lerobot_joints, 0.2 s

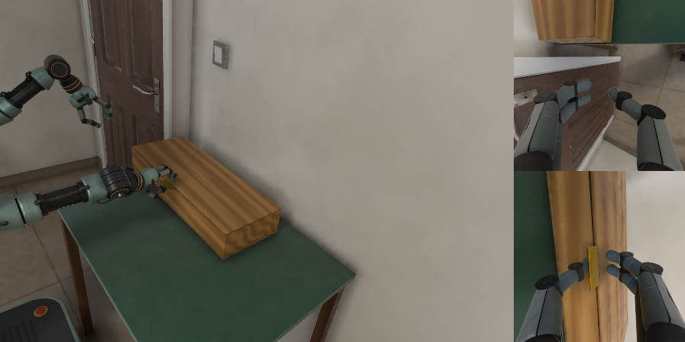R joints -9 -2 103 32 -37 -29, 562 -152 110, 83 33 -44, 47 1 88, 19, tips 0 -19 145, 12 18 146, -12 18 146. L joints 1 4 126 7 -96 3, 492 233 188, 50 -6 -86, -87 -1 -50, 24, tips 0 21 145, 12 -20 146, -12 -20 147. Torso joints 776. Base. Camera 115 -1012 736, 61 62 -50, 76 -64 13
{"right_j1.pos": -9.2, "right_j2.pos": -1.7, "right_j3.pos": 103.1, "right_j4.pos": 32.4, "right_j5.pos": -36.9, "right_j6.pos": -29.1, "right_grip.pos": 15, "right_thumb_x.pos": 0.0, "right_thumb_y.pos": -18.7, "right_thumb_z.pos": 145.0, "right_index_x.pos": 11.5, "right_index_y.pos": 17.6, "right_index_z.pos": 146.2, "right_middle_x.pos": -11.5, "right_middle_y.pos": 17.9, "right_middle_z.pos": 146.4, "left_j1.pos": 0.5, "left_j2.pos": 3.7, "left_j3.pos": 126.4, "left_j4.pos": 7.0, "left_j5.pos": -96.5, "left_j6.pos": 3.4, "left_grip.pos": 19, "left_thumb_x.pos": 0.0, "left_thumb_y.pos": 21.2, "left_thumb_z.pos": 145.4, "left_index_x.pos": 11.5, "left_index_y.pos": -19.7, "left_index_z.pos": 146.1, "left_middle_x.pos": -11.5, "left_middle_y.pos": -20.2, "left_middle_z.pos": 146.6, "t1.pos": 775.8, "forward.pos": 0.0, "left.pos": 0.0, "turn_left.pos": 0.0}

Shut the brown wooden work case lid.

{"right_j1.pos": -9.2, "right_j2.pos": -1.6, "right_j3.pos": 102.7, "right_j4.pos": 32.8, "right_j5.pos": -36.6, "right_j6.pos": -29.5, "right_grip.pos": 15, "right_thumb_x.pos": 0.0, "right_thumb_y.pos": -17.0, "right_thumb_z.pos": 144.8, "right_index_x.pos": 11.5, "right_index_y.pos": 17.9, "right_index_z.pos": 146.3, "right_middle_x.pos": -11.5, "right_middle_y.pos": 18.2, "right_middle_z.pos": 146.5, "left_j1.pos": 0.5, "left_j2.pos": 3.8, "left_j3.pos": 126.4, "left_j4.pos": 7.0, "left_j5.pos": -96.4, "left_j6.pos": 3.4, "left_grip.pos": 19, "left_thumb_x.pos": 0.0, "left_thumb_y.pos": 21.5, "left_thumb_z.pos": 145.4, "left_index_x.pos": 11.5, "left_index_y.pos": -19.5, "left_index_z.pos": 146.2, "left_middle_x.pos": -11.5, "left_middle_y.pos": -20.9, "left_middle_z.pos": 146.8, "t1.pos": 775.9, "forward.pos": 0.0, "left.pos": 0.0, "turn_left.pos": 0.0}
